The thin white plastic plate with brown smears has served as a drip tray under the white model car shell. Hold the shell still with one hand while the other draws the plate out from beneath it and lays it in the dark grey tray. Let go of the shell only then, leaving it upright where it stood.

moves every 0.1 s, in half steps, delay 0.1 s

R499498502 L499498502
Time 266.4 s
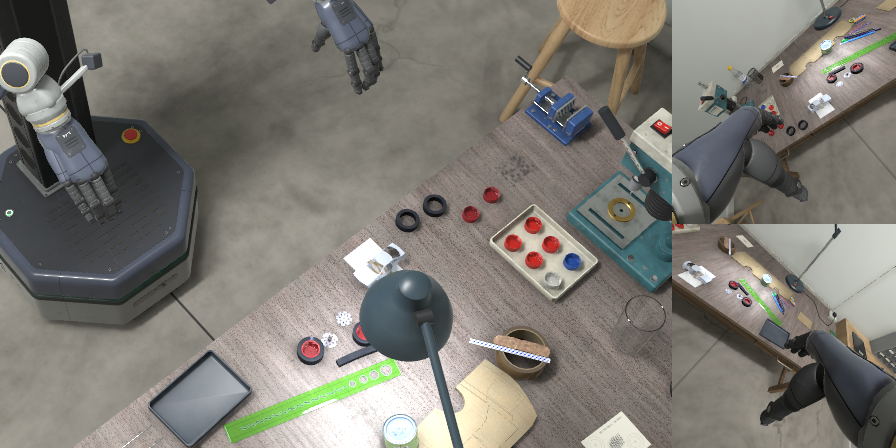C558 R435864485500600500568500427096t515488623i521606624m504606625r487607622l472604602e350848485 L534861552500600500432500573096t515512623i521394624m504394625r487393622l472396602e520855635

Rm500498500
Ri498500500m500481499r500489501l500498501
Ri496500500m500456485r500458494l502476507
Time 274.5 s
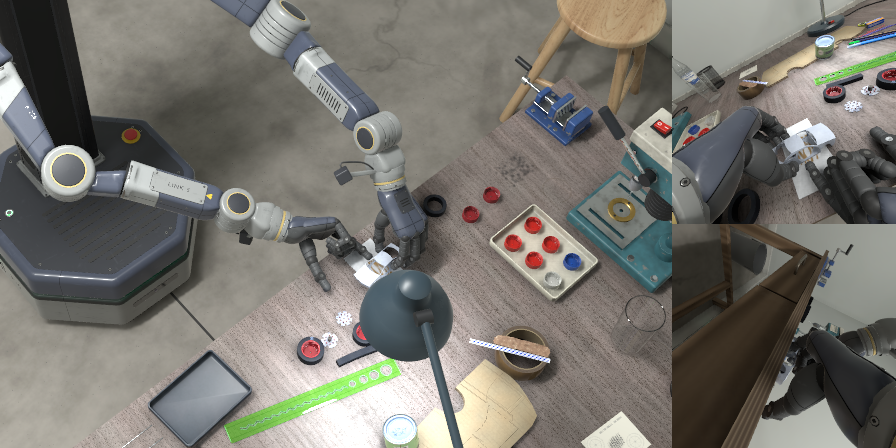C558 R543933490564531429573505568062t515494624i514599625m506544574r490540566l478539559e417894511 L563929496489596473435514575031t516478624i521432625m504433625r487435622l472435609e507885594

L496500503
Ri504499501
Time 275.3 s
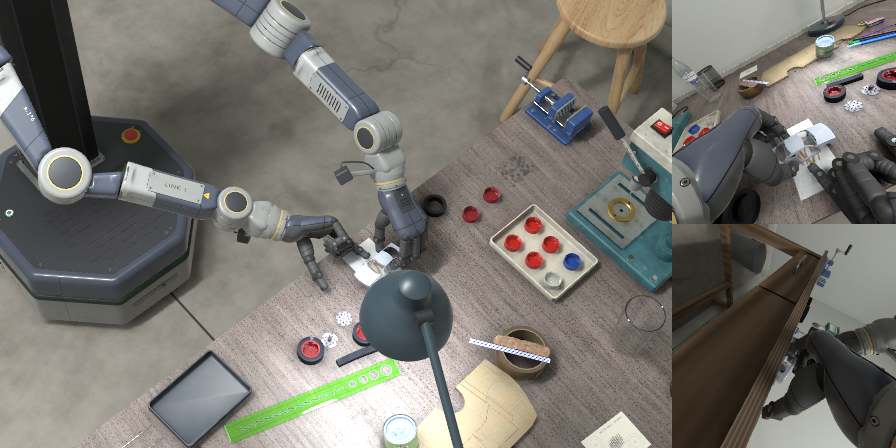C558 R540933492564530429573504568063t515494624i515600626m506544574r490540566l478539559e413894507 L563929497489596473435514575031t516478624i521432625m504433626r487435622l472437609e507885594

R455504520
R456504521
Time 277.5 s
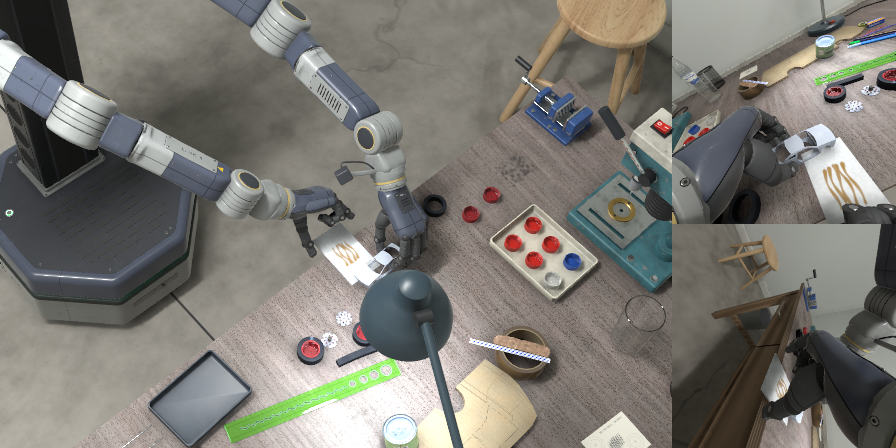C558 R536931509548583471566487574063t515494624i515599626m506544574r490540566l478539559e428853514 L563929496489596473435514575031t515478625i521433625m504433626r487434622l472437609e507885594

R496500503504500502500
R497498501
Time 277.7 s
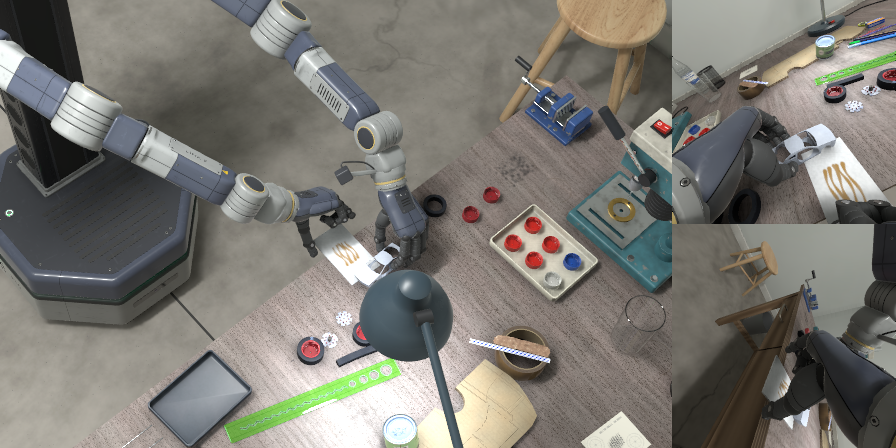C558 R536932510546585476566485574063t515494624i515599626m506544574r490540566l478539559e429856515 L563929496489596473435514575031t515478625i521433625m504433626r487434622l472437609e507885594

hold
hold
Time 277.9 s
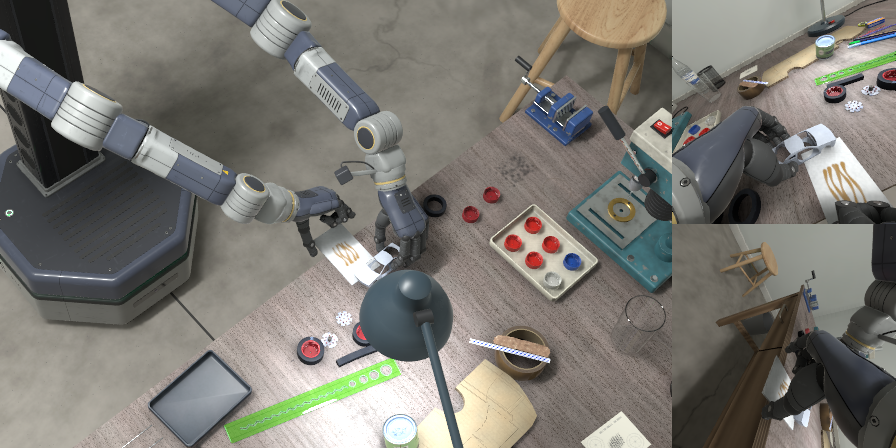C558 R536932510546585476566485574063t515494624i515599626m506544574r490540566l478539559e429856515 L563929496489596473435514575031t515478625i521433625m504433626r487434622l472437609e507885594

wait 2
L495496502
Lt501484496i499508498m500505498
hold
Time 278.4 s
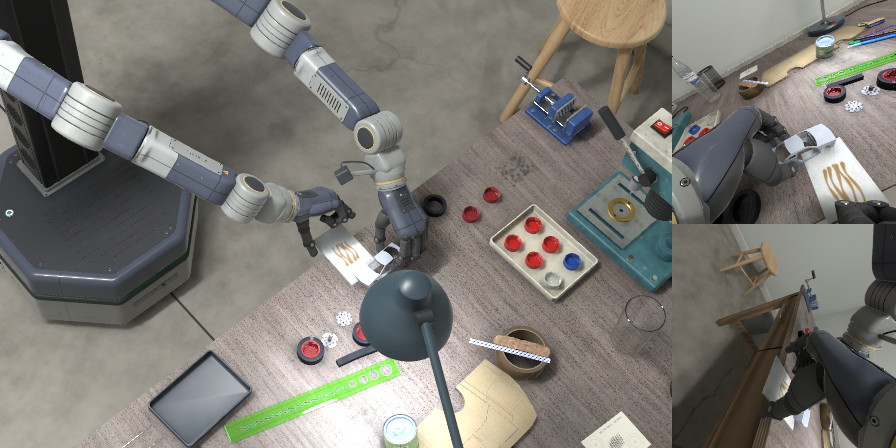C558 R536932510546585476566485573063t515494624i515599626m506544574r490540566l478539559e429856515 L563929496489596473435514575031t515478625i521433625m504433626r487434622l472437609e507885594

hold
R499508497500502500500t500506500i500495500
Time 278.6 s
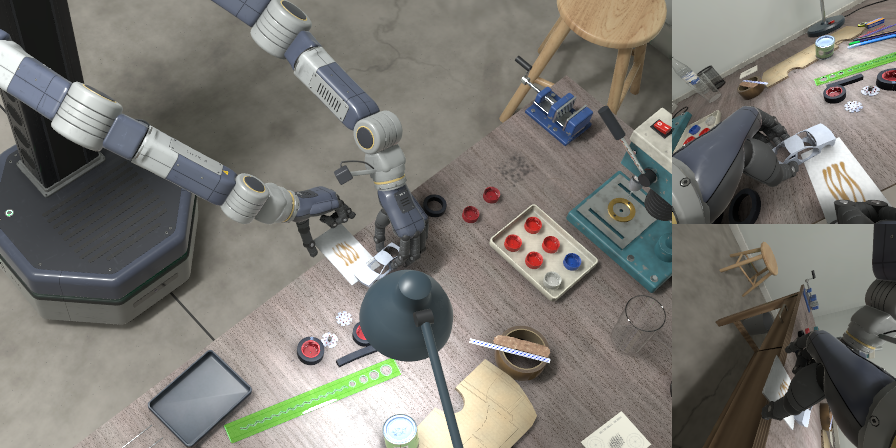C558 R536932510546585476566485573063t515494624i515599626m506544574r490540566l478539559e429856515 L563929496489596473435514575030t515478624i521433625m504433625r487435622l472437609e507885594

R504520493500506500500e504534502
R504522493500506500500t500506500i500496500
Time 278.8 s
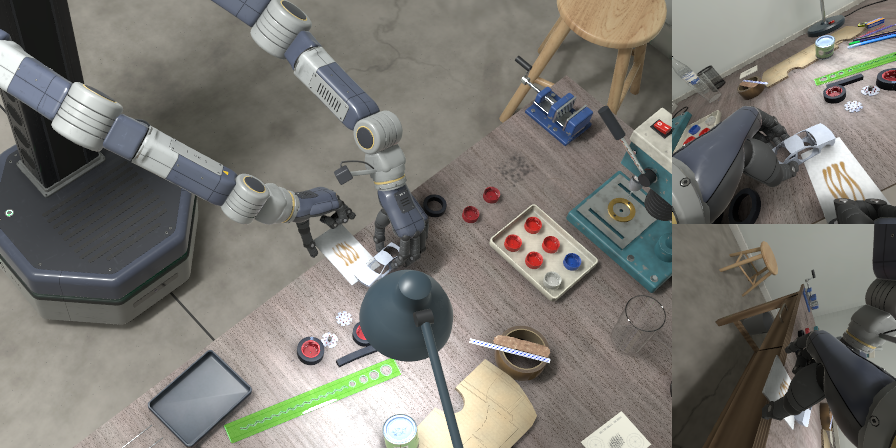C558 R536933510546585475567485573060t515496624i515598626m506544574r490540566l478539559e430857515 L563929496489596473435514575030t516478624i520433625m504433625r487435622l472437609e507885594

R501516494500504500500t500506500i500496500 L496496500
R498508499t500506500i500496500
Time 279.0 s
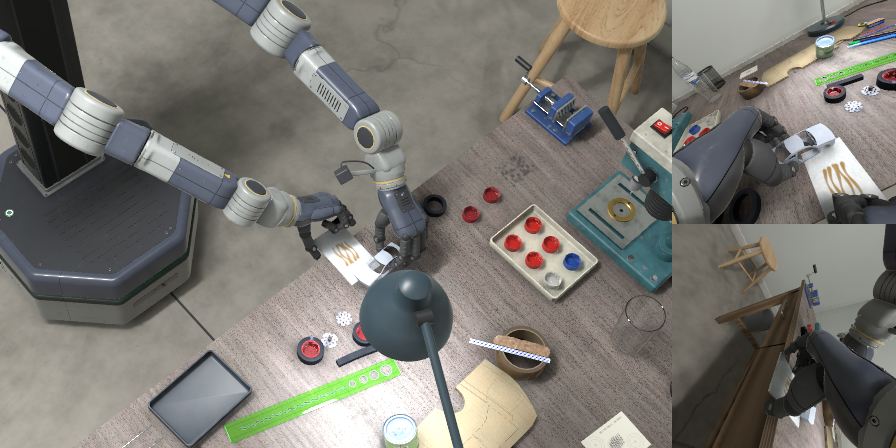C558 R537935508545585474569485571054t515500624i515594626m506544574r490540566l478539559e430860515 L563929496489596473435514575030t516478624i520433625m504433625r487435622l472437609e507884594

Rt500506500i500496500
Rt500506500i500496500
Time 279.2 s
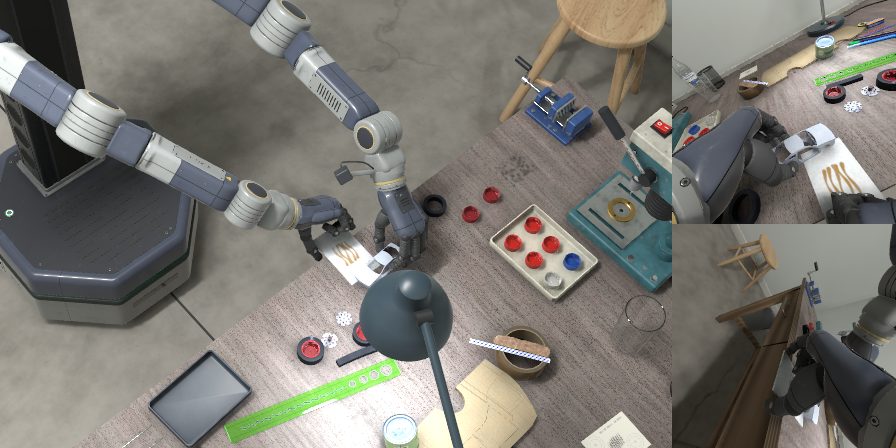C558 R537937508545586474569485571048t515504624i516591626m506544574r490540566l478539559e430862516 L563929496489596473435514575030t516478624i520433625m504433625r487435622l472437609e507884594

Rt500505500i500496500
Rt500505500i500496500
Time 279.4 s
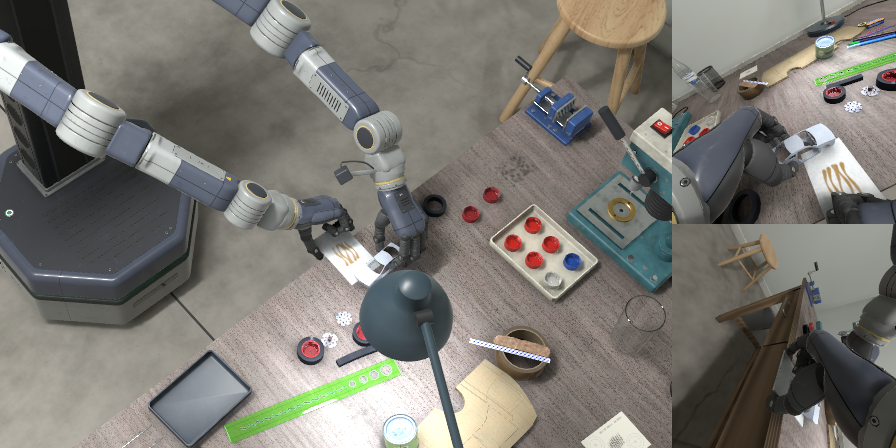C558 R537937508545585474569485571044t515508624i516589626m506544574r490540566l478539559e430862515 L563929496489596473435514575030t516478624i520433625m504433625r487435622l472437609e507884594

Rt500504500i500496500
Rt499500500i499500500 L496498503
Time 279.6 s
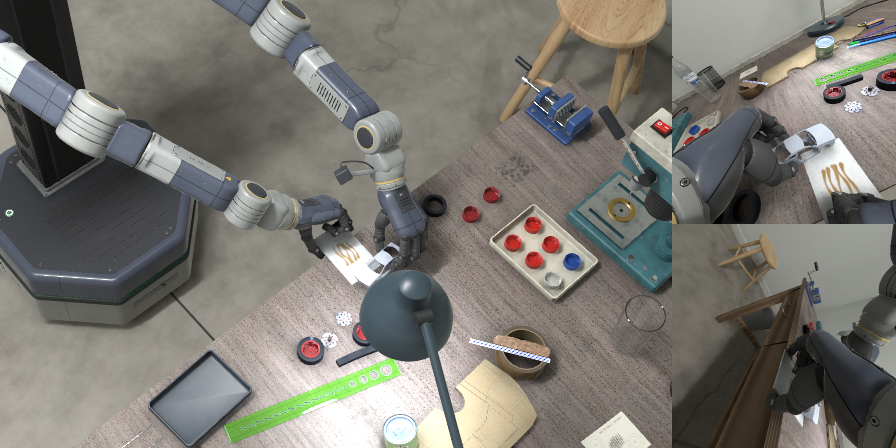C558 R537937508545585474569485571040t515511624i516586626m506544574r490540566l478539559e430862515 L563929496489596473435514575030t516478624i520433625m504433625r487435622l472437609e507884594

Rt500506500i500494500m500500499r500500499l501500499
Rt501513499i501487499m500500497r500500497l501500497
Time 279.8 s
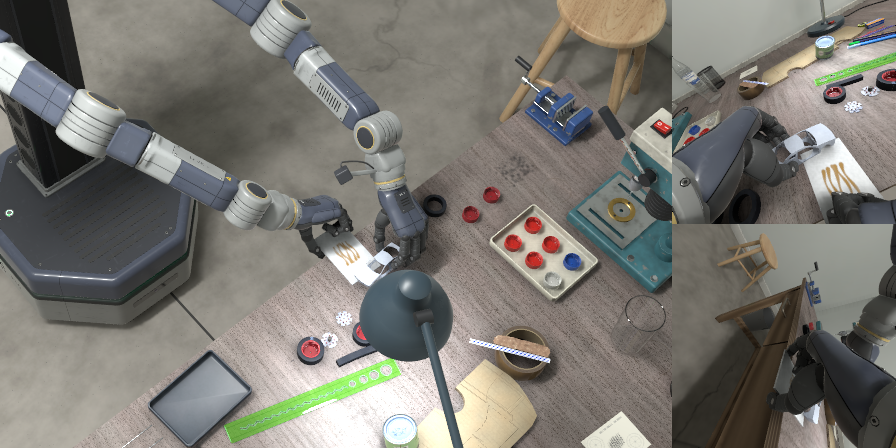C558 R537937508545585474569485571039t515511624i515586626m506544574r490540566l478539559e430862515 L563929496489596473435514575030t516478624i520433625m504433625r487435622l472437609e507884594

Rt501517498i501483499
Rm500500497r500500497l501500497
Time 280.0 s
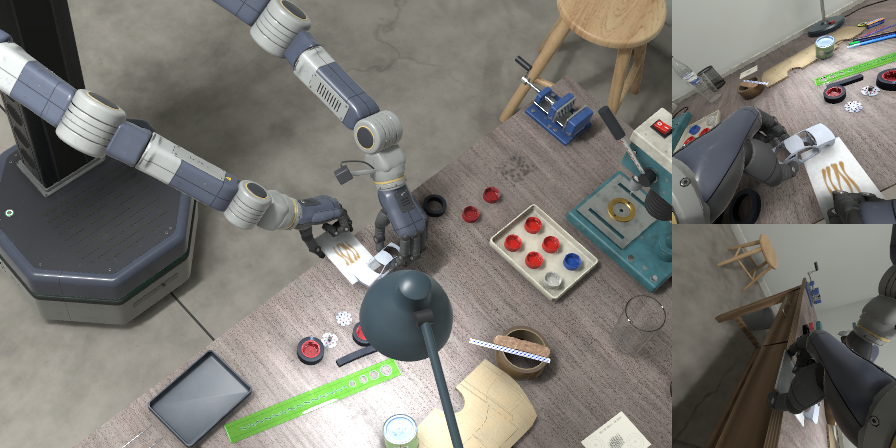C558 R537937508545585474569485571036t515513624i515584625m506544573r490540565l479539558e430862515 L563929496489596473435514575030t516478624i520433625m504433625r487435622l472437609e507884594

Rt501516498i501481498m500500497r500500497
Rm500500497r500500497l500500498
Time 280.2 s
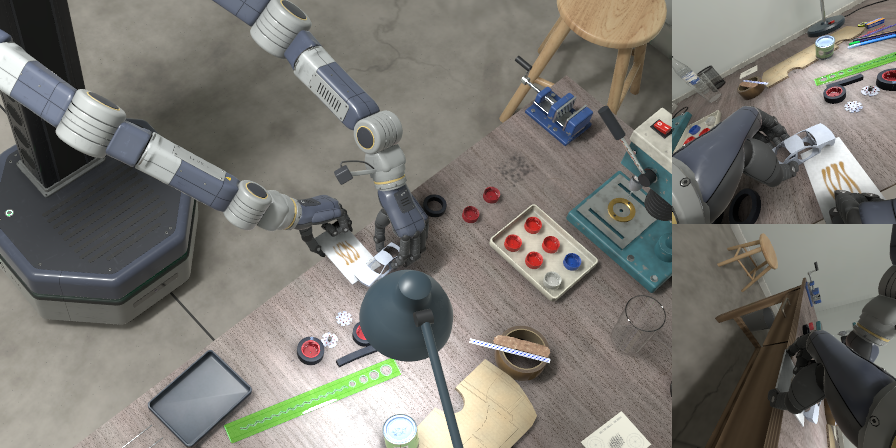C558 R537937508545585474569485571033t515516624i515584625m506544571r490540563l479539556e430862515 L563929496489596473435514575030t516478624i520433625m504433625r487435622l472437609e507884594

R492498503i501482498m500500497r500500497l500500498
R487496509
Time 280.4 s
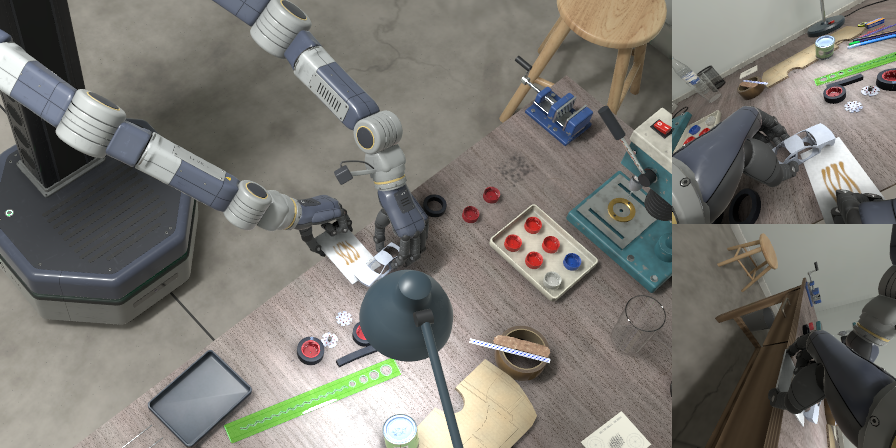C558 R537937508545585474569485571033t516516623i515584625m506544569r490540561l479539555e430862515 L563929496489596473435514575030t516478624i520433625m504433625r487435622l472437609e507884594

R480492514499502497500m500500497r500501497l500501498e482482478
R470486516e476476468
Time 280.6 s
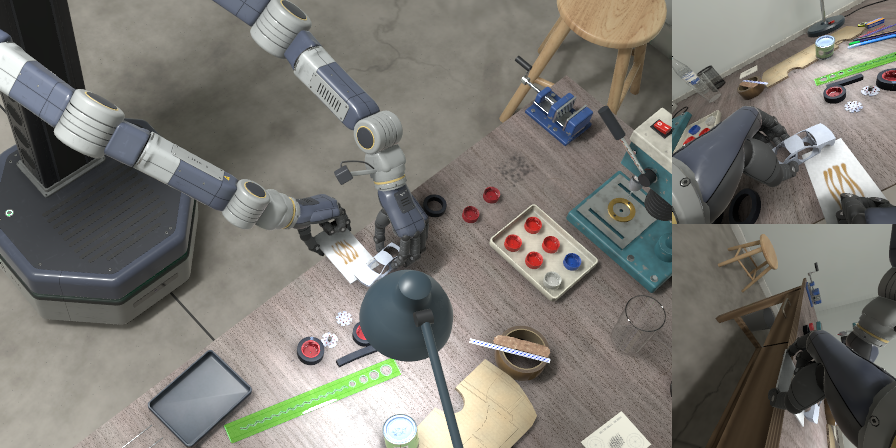C558 R536937509545585474569485571033t516516624i515584625m506544567r490540559l479539554e429860514 L563929496489596473435514575030t516478624i520433625m504433625r487435622l472437609e507884594

R459476507498510495500m500500497l500501498e467458464
R452466494497522492500t500514498m500501498r499501499e458452459
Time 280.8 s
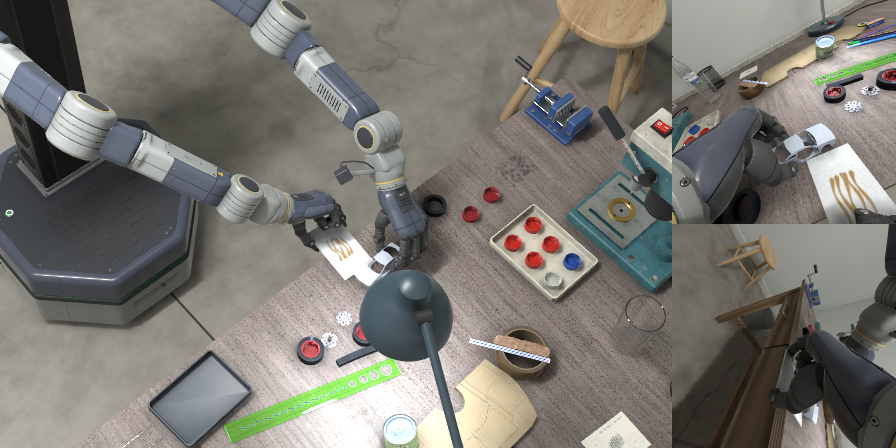C558 R533935511546585473569485570033t516516624i515584625m506544565r491541558l479540553e426857510 L563929496489596473435514575030t516478624i520433625m504433625r487435622l472437609e507885594

R452462476496528489500
R458460459495530487500
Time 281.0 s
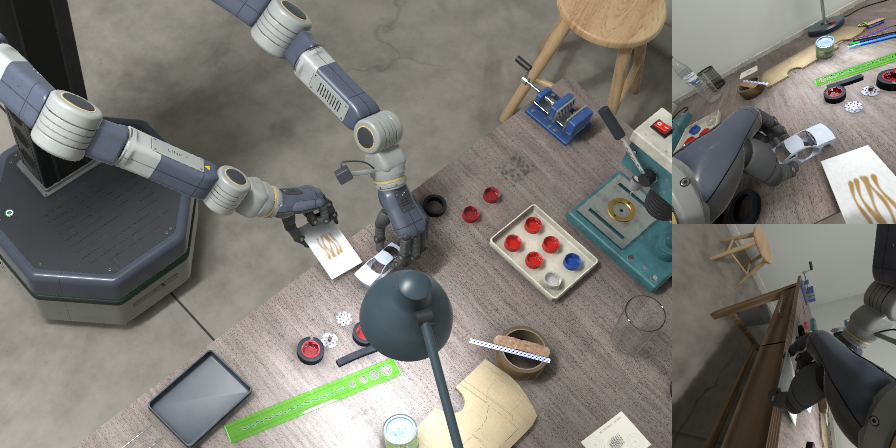C558 R528932510546583468575483565033t516516623i515584625m506544564r490541557l479541552e421851506 L563929496489596473435514575030t516478624i520433625m504433625r487435622l472437609e507885594

R467464444495532487500t500514499m500501499r500501499l500501499 Lt499484497r501503499
R477472438497532487500
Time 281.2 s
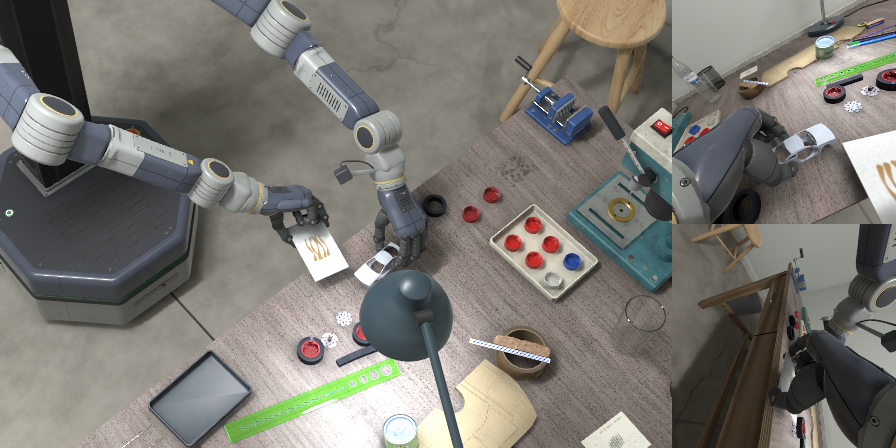C558 R524927505546580462581480556033t515516623i515584625m506545563r490541557l478541551e415848501 L563929496489596473435514575030t516478624i520433625m504433625r487435622l472437609e507885594

R486476433501532489500
R491478431504532491500
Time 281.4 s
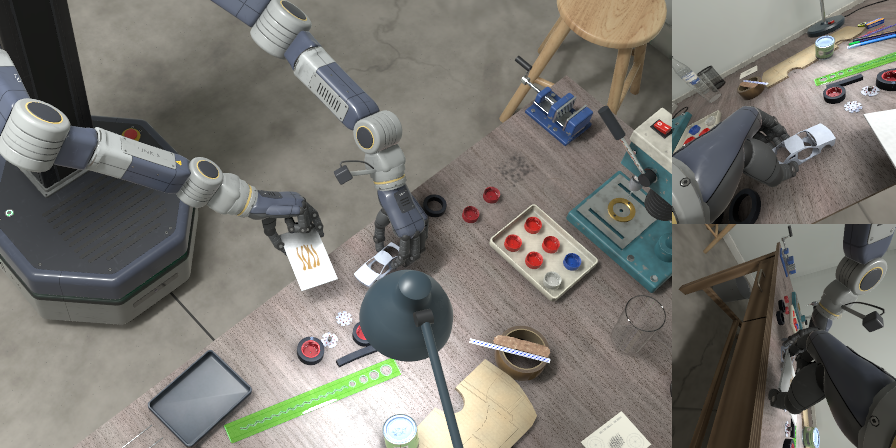C558 R521923496544577454587476543034t515516624i515583625m506546563r490542556l478542551e410848497 L563929496489596473435514575031t515479625i520433625m504433625r488435621l472437609e507885594

R492480429507532495500
R491482429507530499500
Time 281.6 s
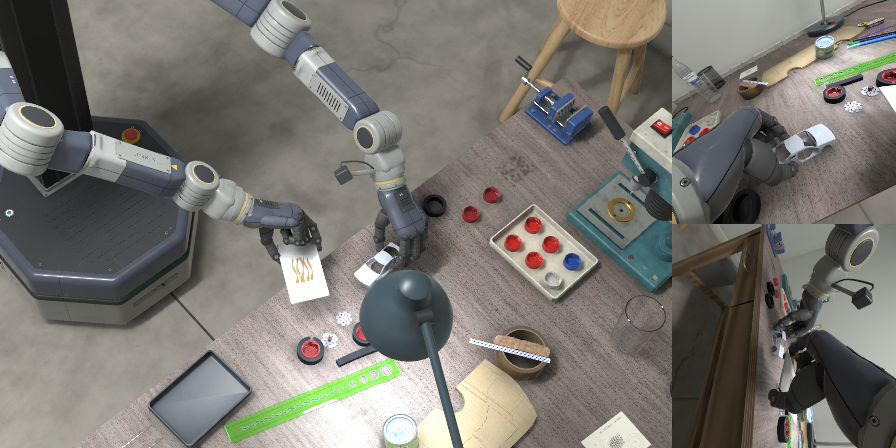C558 R520922490541577451590473534034t515516624i515583625m506546563r490542556l478542551e409848496 L563929496489596473435514575031t515479625i520433625m504433625r488435621l472437609e507885594

R486484429509532500500e509484509
R479488429511532501500e505490504
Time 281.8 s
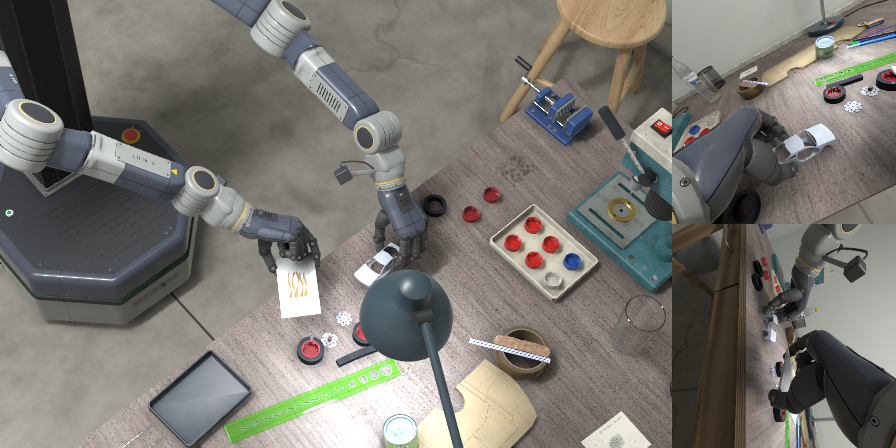C558 R519920481536578449593472522034t515516624i515583625m506546563r490542556l478542551e410845497 L563929496489596473435514575031t515479625i520433625m504433625r488435621l472437609e507885594

R472492430510532503500e499492502
R466492432510532503500e498496499
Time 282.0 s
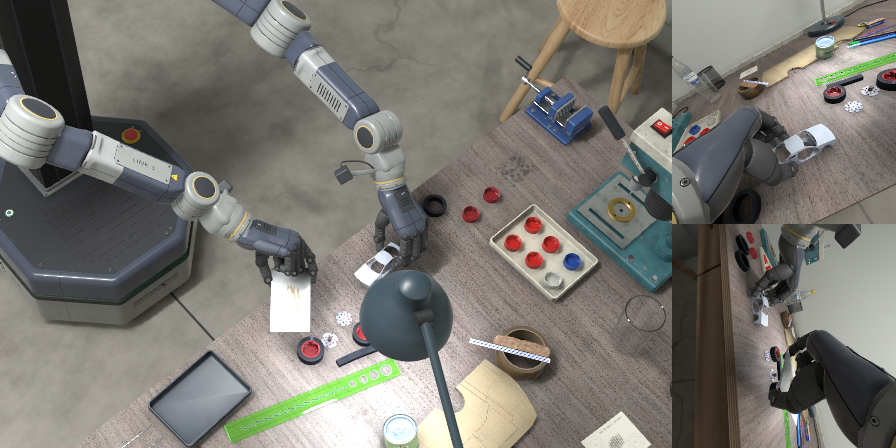C558 R516919471527581448596471506034t515516624i515583625m506546563r490542556l478542551e409844497 L563929496489596473435514575031t515479625i520433625m504433625r488435621l472437609e507885594

R463494435511532505500e493500496
R459496438512532508500e487512489
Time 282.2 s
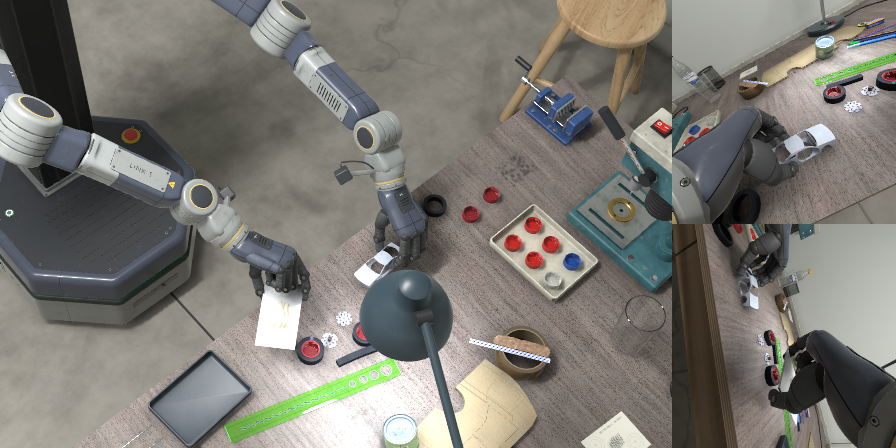C558 R513918465522583448596472496034t515516624i515583625m506546563r490542556l478542551e409843497 L563929496489596473435514575031t515479625i520433625m504433625r488435621l472437609e507885594

R456498440512532508500e484524483
R455502442510532507500e480534481
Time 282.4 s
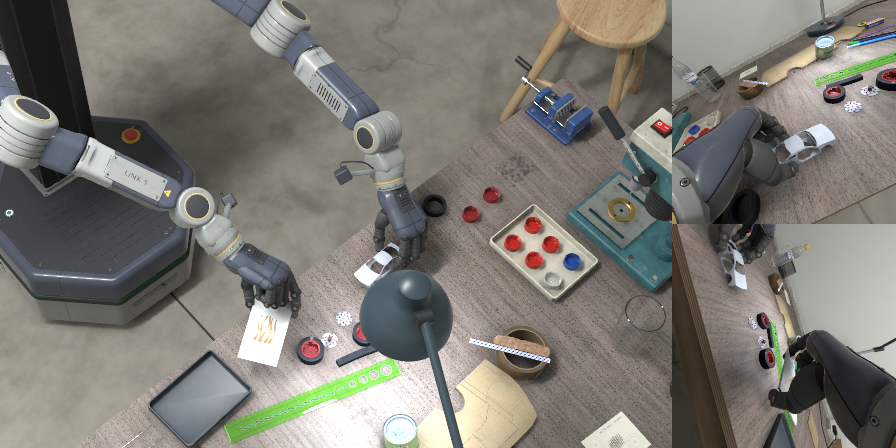C558 R509918458513586450595475483034t515516624i515583625m506546563r490542556l478542551e407844496 L563929496489596473435514575031t515479625i520433625m504433625r488435621l472437609e507885594

R453502441510532507500e487534485
R453504441510532507500
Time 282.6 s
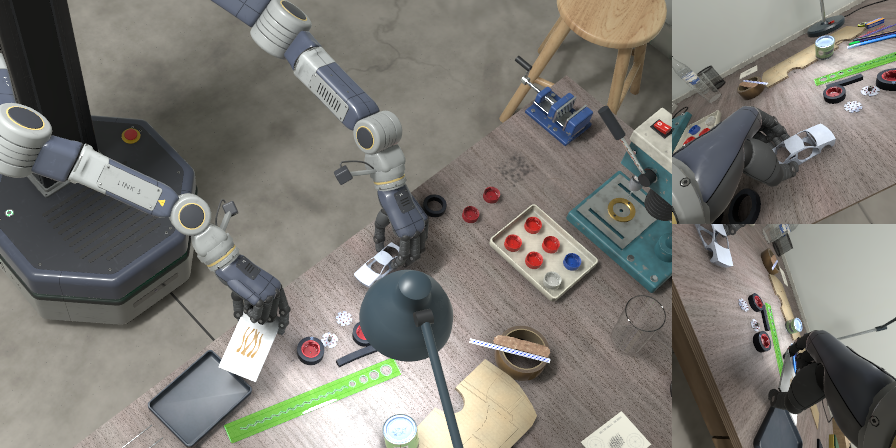C558 R504918451505588453593479470034t515516624i515583625m506546563r490542556l478542551e405847494 L563929496489596473435514575031t515479625i520433625m504433625r488435621l472437609e507885594

R453504441508534506500 L496500503
R454506444506532505500 L496502503
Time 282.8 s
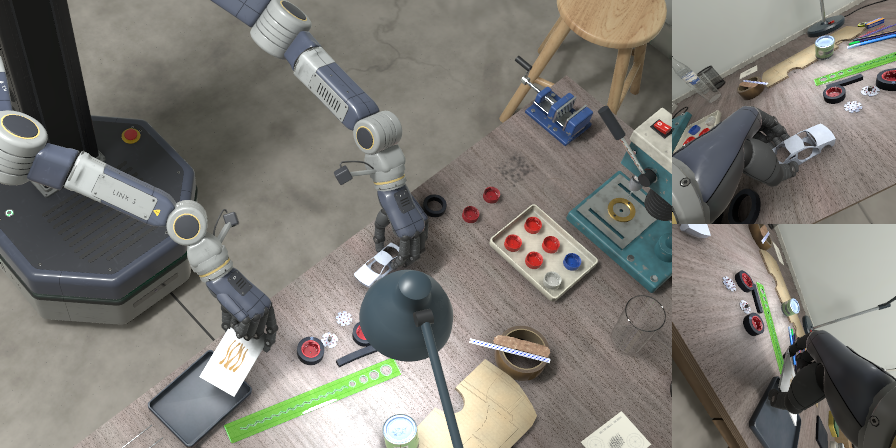C558 R498919445496590456589483458034t515516624i515583625m506546563r490542556l478542551e404849493 L563929496489596473435514575031t515479625i520433625m504433625r488435621l472437609e507885594

R458506448505526504500 L496504503
R463508457505522504500 L497504501
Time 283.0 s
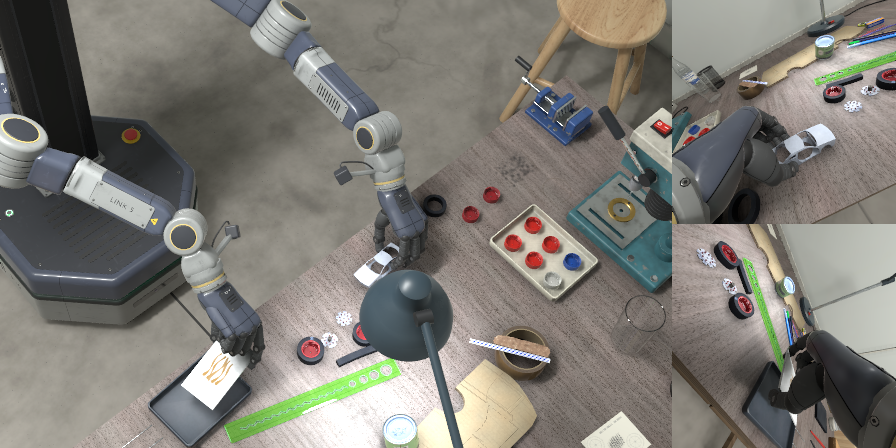C558 R493920438489591460583486446034t515516624i515583625m506546563r490542556l478542551e404851492 L563929496489596473435514575031t515479625i520433625m504433625r488435621l472437609e507885594

R474508472e510512503
R486504484
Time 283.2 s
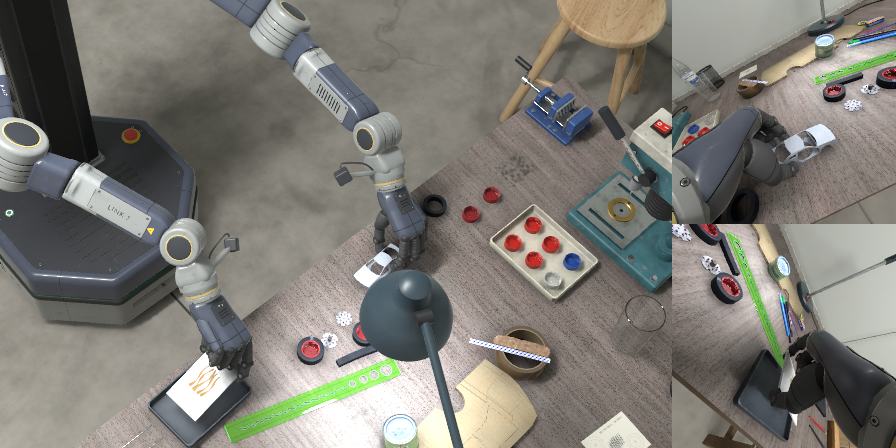C558 R489921433484592463579489439034t515516624i515583625m506546563r490542556l478542551e404853492 L563930496489596473435514575031t515479625i520433625m504433625r488435621l472437609e507885594

R492500494
hold
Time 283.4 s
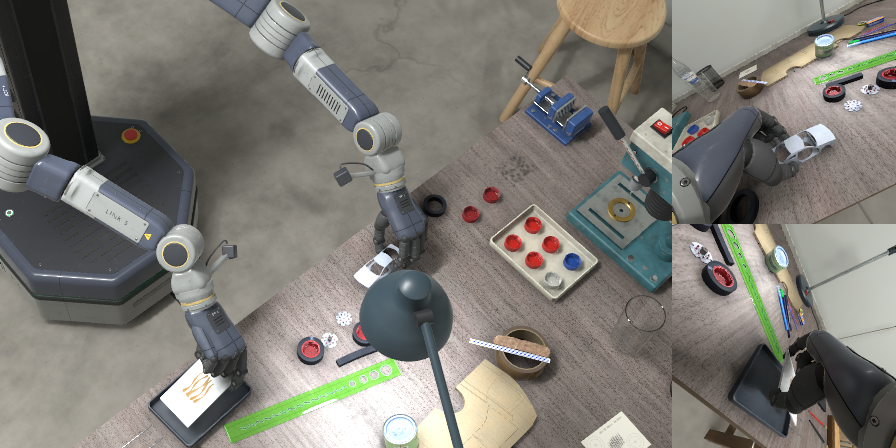C558 R487922431484592463578489438034t515516624i515583625m506546563r490542556l478542551e404853492 L563930496489596473436514575031t515479625i520433625m504433625r488435621l472437609e507885594

hold
hold
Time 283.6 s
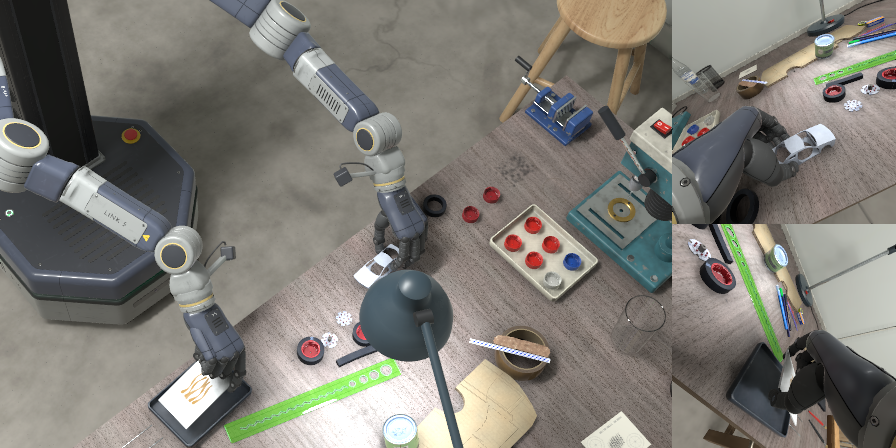C558 R487922431484592463578489438034t515516624i515583625m506546563r490542556l478542551e404853492 L563930496489596473435514575031t515479625i520433625m504433625r488435621l472437609e507885594

hold
R498498504500502500500
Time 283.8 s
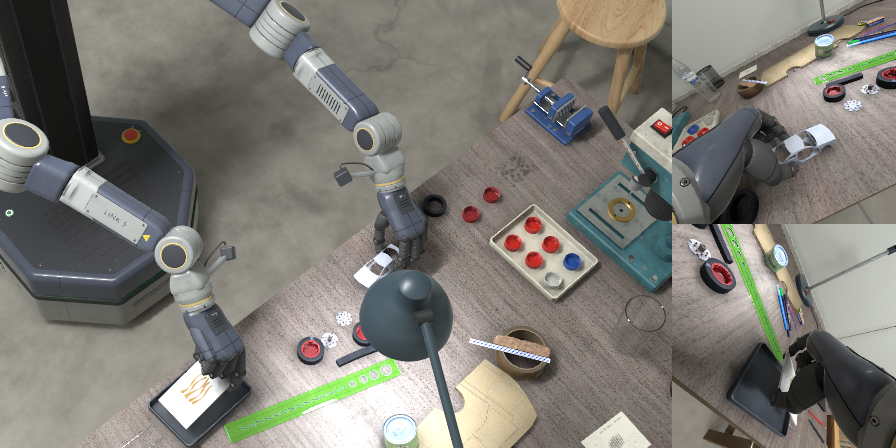C558 R487922431484592463578489438034t515516624i515583625m506546563r490542556l478542551e404853492 L563930496489596473435514575031t515479625i520433625m504433625r488435621l472437609e507885594

hold
R498498504
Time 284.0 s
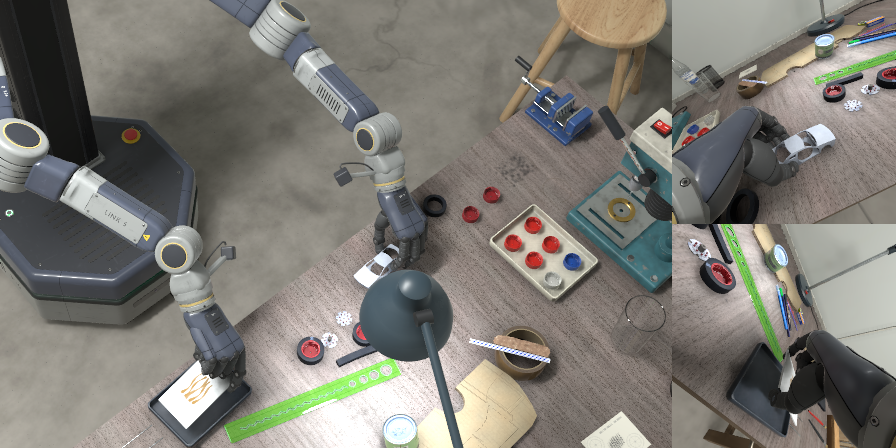C558 R487922431483592463578489438034t515516624i515583625m506546563r490542556l478542551e404853492 L563930496489596473435514575031t515479625i520433625m504433625r488435621l472437609e507885594

hold
hold
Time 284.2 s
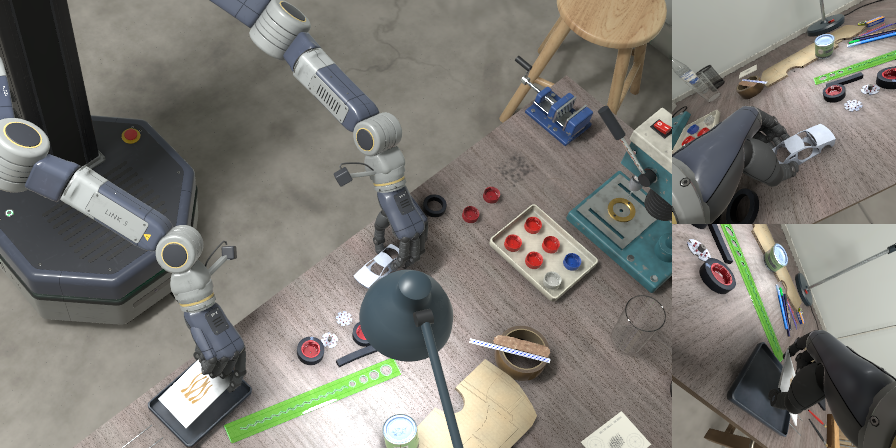C558 R487922431483592463577489438034t515516624i515583625m506546563r490542556l478542551e404853492 L563930496489596473435514575031t515479625i520433625m504433625r488435621l472437609e507885594

R499506502
R498514504499498497500
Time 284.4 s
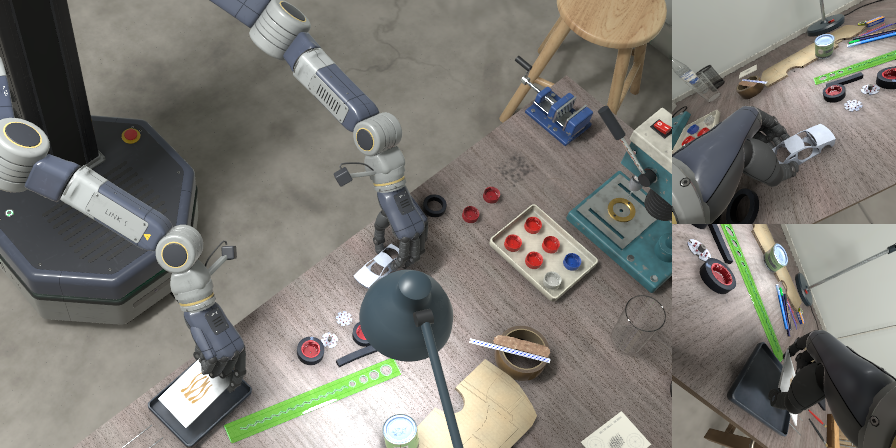C558 R487922431483592463577489438034t515516624i515583625m506546563r490542556l478542551e404853492 L563930496489596473435514575031t515479625i520433625m504433625r488435621l472437609e507885594

R498522504500496496500
R496524503
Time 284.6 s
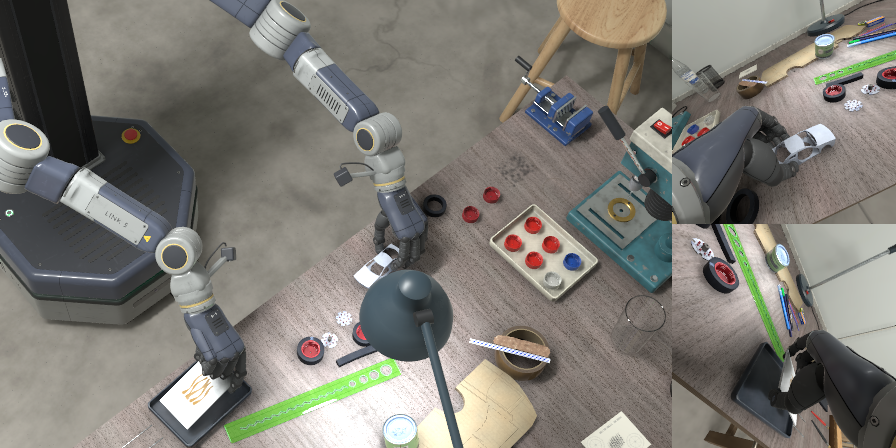C558 R487924431485592463578488438034t515516624i515583625m506546563r490542556l478542551e404854492 L563930496489596473435514575031t515479625i520433625m504433625r488435621l472437609e507885594

R498522504
R498518504
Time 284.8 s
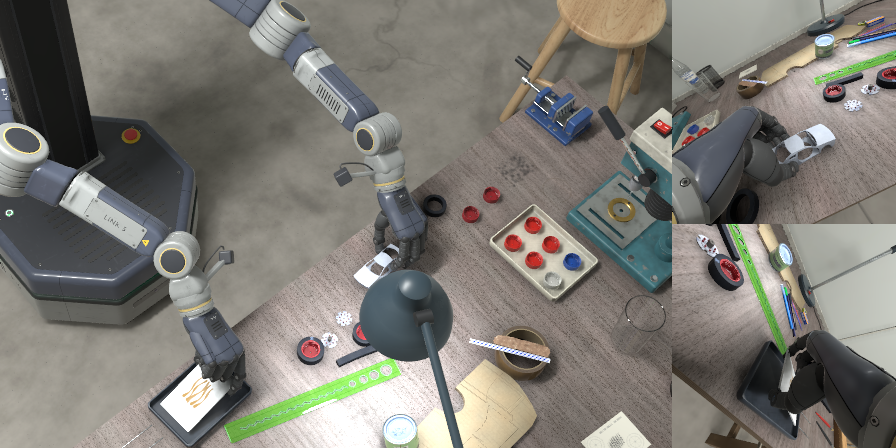C558 R487927431486592463578488439034t515516624i515583625m506546563r490542556l478542551e403856492 L563930496489596473435514575031t515479625i520433625m504433625r488435621l472437609e507885594

R498512504
R499504502
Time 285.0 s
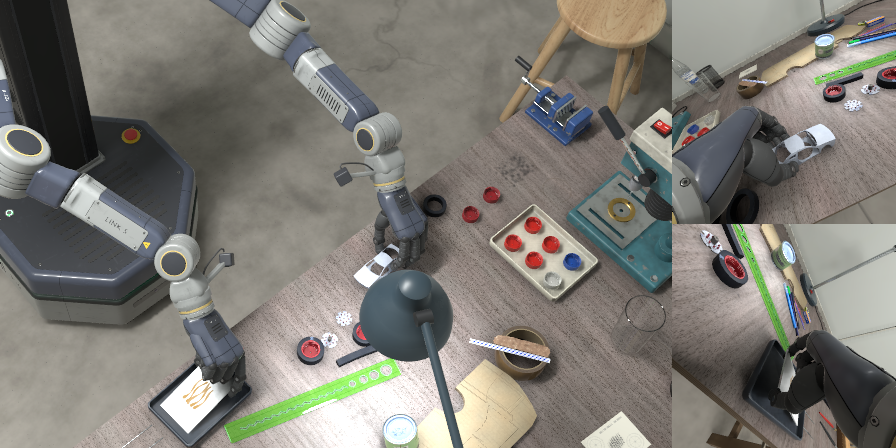C558 R487929431485592463578488439034t515516624i515583625m506546563r490542556l478542551e404857492 L563930496489596473435514575031t515479625i520433625m504433625r488435621l472437609e507885594

hold
hold
